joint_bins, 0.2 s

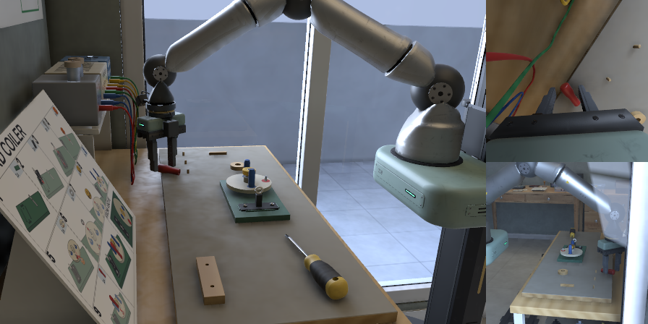R joints 25 55 22 73 -20 57 -126, 661 -136 42, -1 2 -100, -81 -58 0, 44. Torso joints 457. Base. Camera 705 972 429, -20 -92 -32, -98 20 3

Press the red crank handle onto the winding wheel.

128 130 128 128 127 126 128 102 128 128 128 128
